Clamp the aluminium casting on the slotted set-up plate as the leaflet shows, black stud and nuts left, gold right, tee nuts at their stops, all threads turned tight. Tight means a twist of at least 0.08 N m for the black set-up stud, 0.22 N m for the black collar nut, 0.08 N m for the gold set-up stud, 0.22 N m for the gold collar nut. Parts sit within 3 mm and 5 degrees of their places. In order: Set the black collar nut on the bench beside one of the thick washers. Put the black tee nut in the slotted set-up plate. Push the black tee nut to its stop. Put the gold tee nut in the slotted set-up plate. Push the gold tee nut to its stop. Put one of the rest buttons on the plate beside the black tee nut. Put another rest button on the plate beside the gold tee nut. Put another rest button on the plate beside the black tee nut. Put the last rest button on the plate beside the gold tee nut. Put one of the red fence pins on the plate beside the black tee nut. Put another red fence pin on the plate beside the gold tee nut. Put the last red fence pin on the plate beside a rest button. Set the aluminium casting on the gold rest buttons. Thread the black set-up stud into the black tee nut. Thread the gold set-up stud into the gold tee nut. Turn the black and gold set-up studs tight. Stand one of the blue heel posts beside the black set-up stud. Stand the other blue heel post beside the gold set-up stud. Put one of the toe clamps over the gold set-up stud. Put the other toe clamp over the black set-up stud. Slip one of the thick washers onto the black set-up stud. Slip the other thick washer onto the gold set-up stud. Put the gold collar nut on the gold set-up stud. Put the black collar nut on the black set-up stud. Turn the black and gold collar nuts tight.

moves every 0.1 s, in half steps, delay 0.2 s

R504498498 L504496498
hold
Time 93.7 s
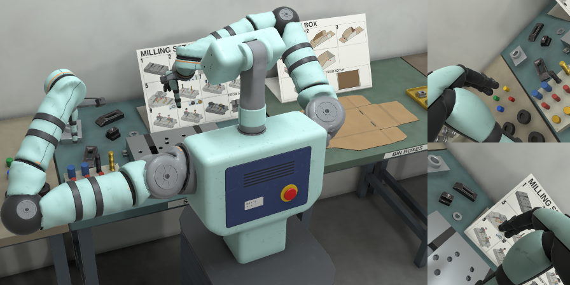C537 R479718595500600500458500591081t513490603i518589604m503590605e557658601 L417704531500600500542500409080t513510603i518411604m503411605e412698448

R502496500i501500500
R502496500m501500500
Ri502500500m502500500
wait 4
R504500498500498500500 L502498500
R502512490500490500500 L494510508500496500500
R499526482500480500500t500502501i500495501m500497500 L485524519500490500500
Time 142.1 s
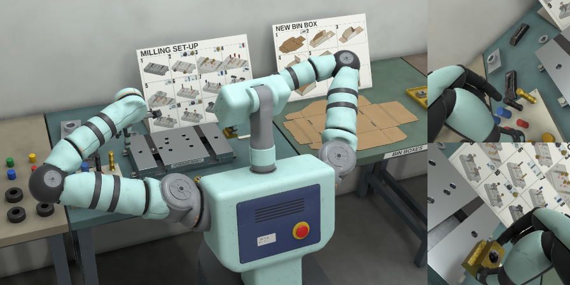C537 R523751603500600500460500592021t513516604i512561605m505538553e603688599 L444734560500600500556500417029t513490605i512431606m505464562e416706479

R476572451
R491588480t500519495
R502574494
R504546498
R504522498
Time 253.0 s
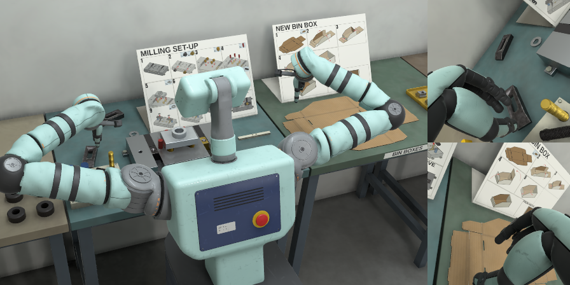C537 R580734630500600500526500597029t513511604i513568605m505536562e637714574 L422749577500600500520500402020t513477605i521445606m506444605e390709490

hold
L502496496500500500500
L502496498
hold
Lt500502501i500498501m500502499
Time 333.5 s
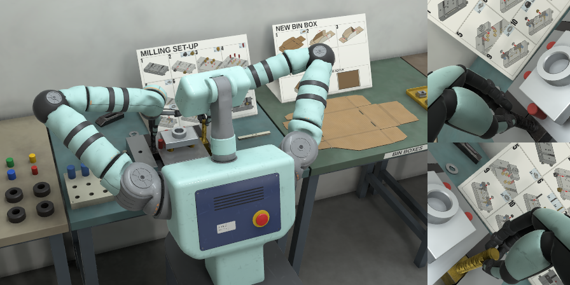C537 R504753615500600499457500590007t511528604i520549605m505547604e587687606 L463753599500600499510499401006t514470604i519454604m505449605e404695540

R502498500500614498500t504513496i499494498 L500498500502614498500
R502498500500614498500 L500498502500614498500i500503499
R502498500500602498500 L502498504500602498500
R502498500500580500500t505513496 L504498504500580496500
R502498500500550500500t503506498i499497499m500498499 L506498502500550498500t498494498i499502499m500503499
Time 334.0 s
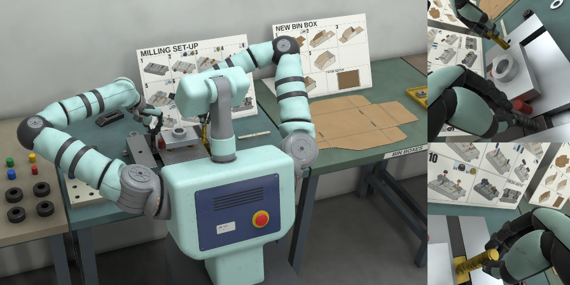C537 R504753615500600500558500581007t510528604i521548605m505547604e560681604 L463753599499600500418499443006t514470604i520454605m505449605e393711534

R502498500t500499500i499500500m500499500 L506498502500522500500t499500500i499500500m500499500
Ri500501500m500501500 Lt499500500i500499500m500498500
R502498498t500498500i500502500m500502500 L504498500t499501500i500498500m500497500
Rt501498500i500502500m500503500 Lt499501499i500497500m500497500
Rt501497500i500503500m500503500 Lt499501499i500497500m500497500
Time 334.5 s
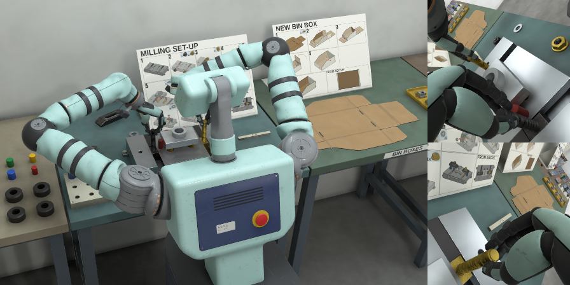C537 R504753615500600500580500560010t510526604i520549605m505548604e553682603 L463753599500600501404500471009t515473605i520453605m505449605e394716539

Rt501497500i500503500m500504500 Lt499503499i500495500
Ri500503500 Li500497500
Rt501500500i500503500m500504501 Lt499502500
R502496498500496500500t502501500i500503500 L504496498500496500500i500497500e500494498
R502498500500476500500 L502496500500476500500
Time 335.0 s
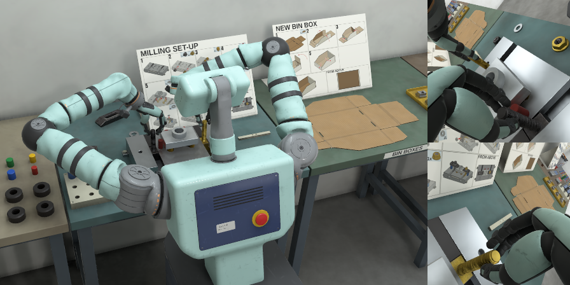C537 R504753615500600500580500560018t511522604i520554605m505553604e553682603 L463753599500600500404500471017t514476604i520448605m505445605e394716539

R502498500500452500500m500501500 L502496500500450500500t499500500
R502496498500422500500m500501500 L502496498500420500500i500498501
R502496498500398502500 L502496498500398500500m500499501
R504496500500388502500 L504496498500390500500
R504498502500386500500 L506496500500386500500
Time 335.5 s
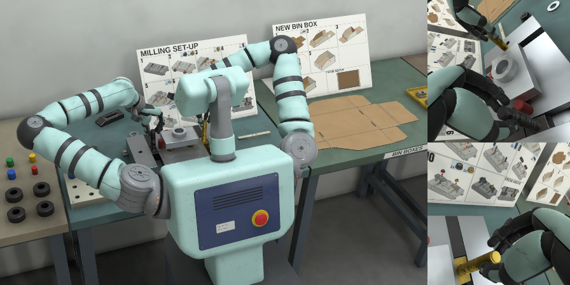C537 R503753615501600500545500589019t512523604i520556605m505555605e559680603 L463754599500600500427500431019t513477604i520445605m505445605e393711534

R502500500500388500500 L504496502500384500500
R502498500498388500500t500502500i500497500m500498500 L500496502500384500500t500498501i500504500m500504500
R502498500498386500500t500504500i500495500m500496500 L500496500500386500500t500496501i500506500m500506500e584422559
R502496500500390502500i500495500m500496500 L502496500500390502500i500506499
R502496500500412504500t500499500i500495500m500495500 L500496498500408504500t499494500i500505500m500505500
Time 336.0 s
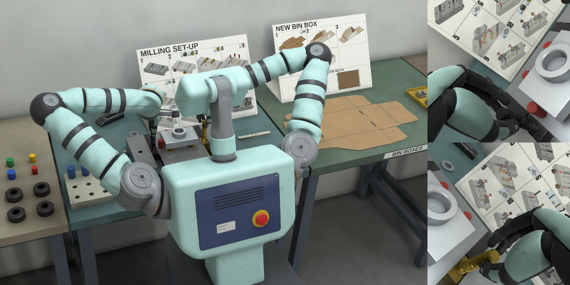C537 R504754615502600500442501582018t512524604i520554605m505555605e585686606 L463754599502600499526499403017t513476605i520446606m505446606e402696539

R500498500498438502500i500496500m500495500 L500496496500434504500t500497499i500502499m500502499
R498496500498468500500t500503499i499498499m500499499 L498496498500466502500t500492498i500503499m500504498
R498496498500494500500t501509498i498496498m500499498 L498498498500494500500t501488496i499505498m500507496
R498498496500522500500t501514497i498495498m500498498 L500498496500522500500t501487495m500508496
R500498496500548500500t501507498i499496498m500499499e478478497 L500498496500548500500t501491497m499507497
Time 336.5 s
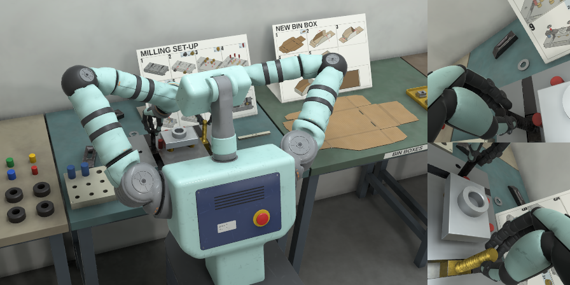C537 R504753615500600500406500534011t512526604i520550605m505549604e598695607 L463753600500600501576500436008t513472605i520453605m505449606e422680548

R500498498498580500500t502506498i499494498m500498500 L500498498498578500500
R498498498500604500500 L500498498498602500500t499492498
R498498500500612500500t503507498i499493498 L498498498500612500500t499491497m500507497
R498498500500614500500t503509498 L498498498502614498500t499489496i500503499m500507497
R500498498502616498500t503511497m500498499e385460486 L500498498502616498500t498488496m500508497
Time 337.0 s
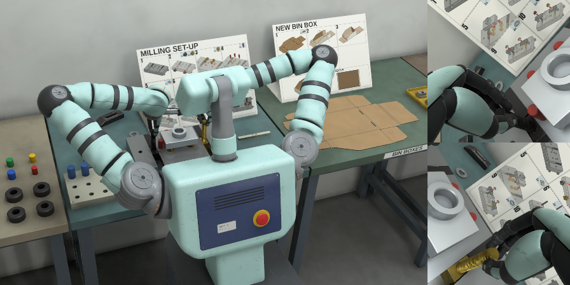C537 R504754615500600499447500585008t511528603i520550605m505547604e590688606 L464753599500600499520499402006t515471604i519454604m505450605e406692542

R500498498502616498500t504512497 L498498500500616498500
R500498500500616498500 L500496500500616498500
R502498500500612500500t505511497i499494498 L502498502500610498500
R502498500500592500500 L502498502500590496500
R502498500500566498500t504509497i499496498 L504496502500566496500t497491497m500506497
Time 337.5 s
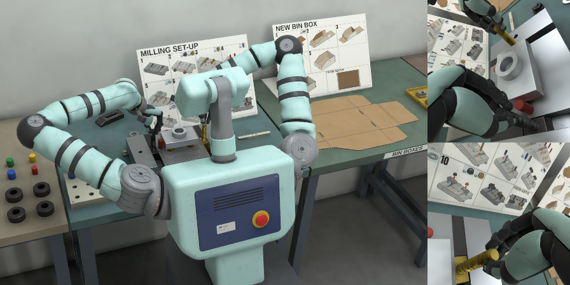C537 R504753615500600500550500586007t510528604i520549605m506547604e562680603 L463753599499600499423499436005t515470604i520455604m505450606e393709533

R502498500500534500500t502503500i499499500m500499500 L504496502500536498500t498497499i500501500m500502499
R502498502500506500500t500499500i500501500m500501500 L504498502500506500500t499500500i500499500m500499500
R502498502498476500500t500498500i500501500m500501500 L506496502500476500500t499501500i500499500m500498500e500488492
R502498500498450500500t501498500i500502500m500502500 L504496502500450500500t499502500i500498500m500497500
R502498500500420500500t501498500i500503500m500503500 L502498500498420500500t499502500i500497500m500497500
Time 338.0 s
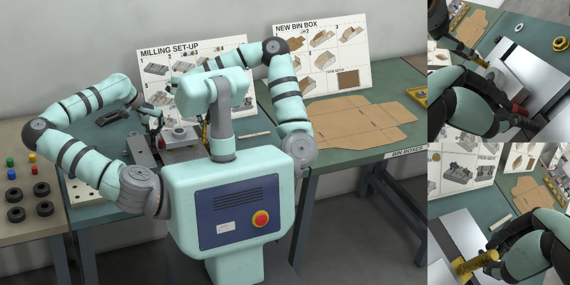C537 R504753615500600501578499562010t509526604i520549605m506548604e553681603 L463753599500600500405500467007t517472605i520454604m505450605e394715538

R502498500500398500500t501498500i500503500m500503500 L502498500498398500500t498503499i500494500m500495500
R502496498500388500500t501498500 L504496498500390500500t497504499i500493500
R502498498500386500500 L504496500500386500500t497503500i500493501
R502498498498386500500i500501500 L504496500500384500500t498501501i500497501m501499500
R502498500498386500500t503504500i500498500m500500501 L502496502500384502500t499497501i500501501m501503500e564428554
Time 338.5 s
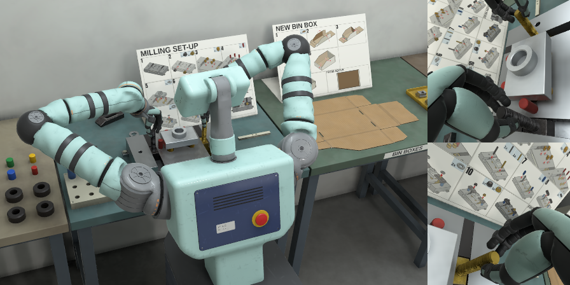C537 R504753615500600500504500600017t510523604i520553605m506552604e568680604 L463754599500600499462499408018t515476604i520447605m505445605e394705532

R502498500500386502500t502505500i500496500m500497501 L502496500500386502500t499495500i500505500m501505500
R504498498500390502500t502505500 L502494498500390502500t499494500i500506500m500505500
R502496498500410502500t501499500i500496500m500496500 L500496498500408504500t500494500i500506500m500506500
R500496500498436502500t501503499i500500499m500500499 L498496498500434504500t500496499i499502499m500502499
R498496500498466502500t501508498i499497499m500499499 L498496498500466502500t501492497i499502498m499504497
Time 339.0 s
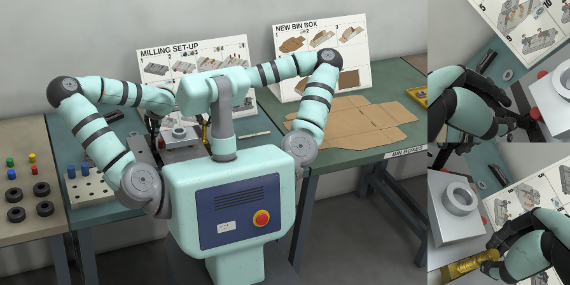C537 R504754615501600501415500553011t512526604i520550605m506550605e594691606 L463753599501600500561499421011t513473605i520449606m506448606e413686544

R498496498500494500500t501511497i499496498m499498498 L500498496500494500500t502487495i499504498m499506496
R498496498500524500500t500507498i499496499m500499499 L500498496500522500500
R498498498498550500500t500507498i499494498m500498499 L498496496500548500500t500493498i500502500m500505499
R498498496498578498500t501507498 L498496498500578500500m500506498
R498498498500602498500t502508498m500497500e428454499 L500498498500602500500
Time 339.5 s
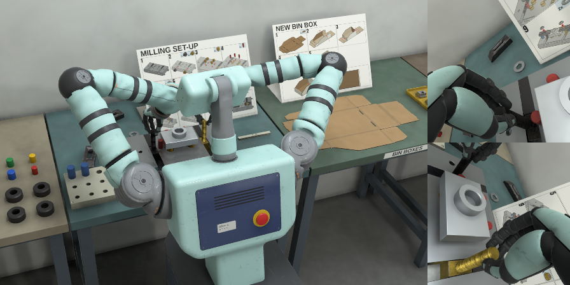C537 R504754615500600500411500546008t512528604i520551605m505548603e598694607 L463754599500600500568500427007t514470604i520452604m505448605e420682547

R498496498502614500500t503510497i499494498 L498498498500612500500t499491497i499503499
R500496498502616500500t504511497i499494498m500497499 L498498498500614500500t499489497
R500498500502614500500 L500498500500616498500t499488496i499504499m500506498
R500498500502616500500 L500498500500616498500
R502498500500616498500 L500498502502614498500
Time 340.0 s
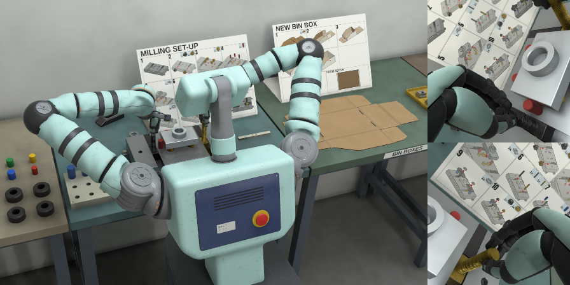C537 R504754615500600499488501599008t511528604i520549605m506547604e579683605 L463754599499600499478499403007t514470604i519452605m505449605e398700536

R502498500500612498500 L502498502500610498500m500507497
R502498500500592500500 L504498502500592496500
R502498500500566500500t504509497i499496499 L506498502500566496500t498491497i500502499m500505498
R502498500500534500500t502503500i500499500m500499500 L506496500500536498500t499497499i500501500m500501500
R502498500t500499500i500501500m500501500 Lt499500500i500499500m500499500
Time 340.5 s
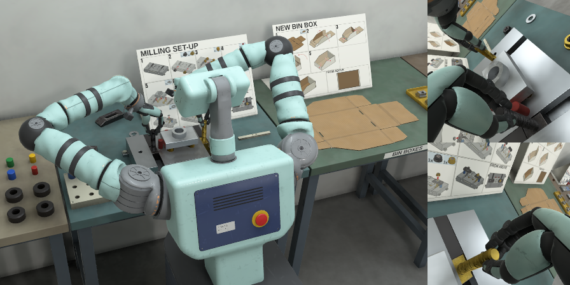C537 R504754615500600500574500567008t511528604i520549605m506548604e556681603 L463754599500600500408500462006t515471604i519453605m505450605e393713536

Rt500498500i500501500m500501500 L506498500498500500500t500501500i500498500m500498500
Rt501498500i500502500m500502500 Lt499501500i500498500m500497500
Rt501498500i500503500m500503500 Lt499501499i500497500m500497500
Rt501497500i500503500m500503500 Lt499503499i500496500m500496500
hold
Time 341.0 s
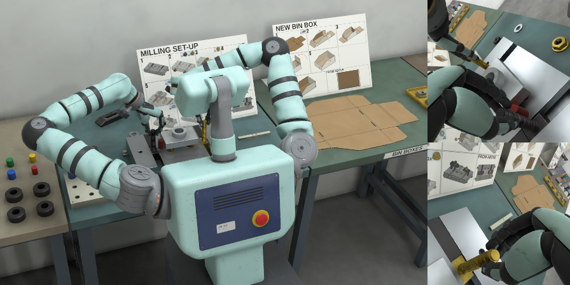C537 R504754615500600500580500560012t510525604i520551605m506550604e553682603 L463754599501600500404500471012t515474605i520451605m505447605e394715538

R502496498500494500500t500498500i500502500m500503500 Lt499502500
R502496498500474500500t501499500i500503500m500504500 Lt500501500
R502498498500448500500m500504501
R502498500500418500500 Li500498500
R502496500500396500500i500501500 Lt499500500
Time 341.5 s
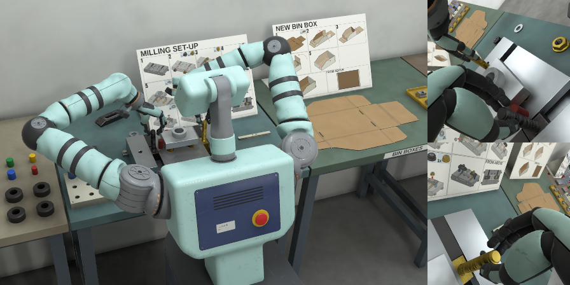C537 R504754615500600500571500571020t511522604i520555605m506554604e554681603 L463754599501600500404501471018t514477604i520447605m505444605e394715539

R504496498500388500500t501500500
R504498498500388500500
R502498500498388500500 Li500499501
R500498500498386502500
R502498500500388502500
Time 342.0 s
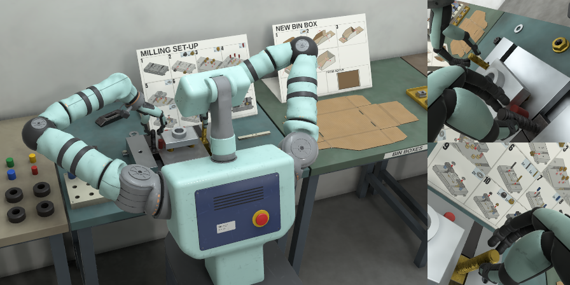C537 R504754615501600500480500598021t513522604i520556605m506556605e574681605 L463754599501600500404501471019t513477604i520445605m505444605e394715539

R502496500500392502500
R500496502498414502500
R500496502498440502500t500503500i500498500m500497500
R500496500500468502500t500504500i500497500m500495500e508510502
Rt500504500i500497500
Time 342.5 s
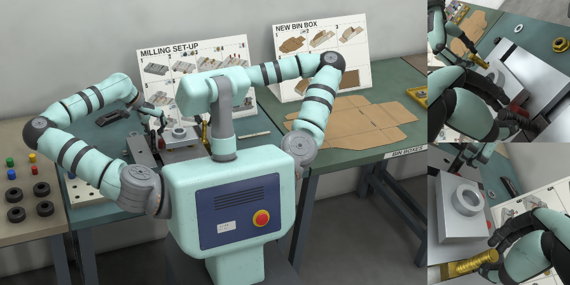C537 R504754615500600500409500541021t513522604i520556605m506556605e597693607 L464754599501600499404500471020t513477604i520444606m505444605e394715539

R500498498t500504500i500496500m500495500
Rt500499500m500495500
Ri500496500m500495500
Ri500496500m500495500
Ri500496500m500495500
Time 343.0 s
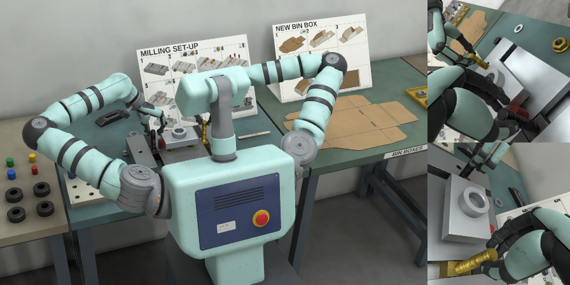C537 R503754615499600500406499533012t512524605i520551605m506548605e598694607 L463754599501600499404500471020t513477604i520444606m505444605e394715539

Ri500496500m500495500
Rt500505499i499499500m499498499
Rt501512497i498496498m499496497
Rt502519494i498493497m499494496
Rt502519493i498491496m499493495
Rt502518494i498489496m500493497
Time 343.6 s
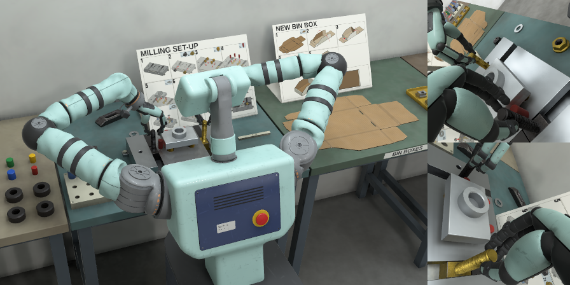C537 R503754615500600500406499533008t512525604i520548605m505544605e598694607 L463754599501600499404500471020t513477604i520444606m505444605e394715539

Rt502518494
Ri497487495m500498500
Rt503520492i497485494m499497499
R500498496500504500500
R500498498500522500500
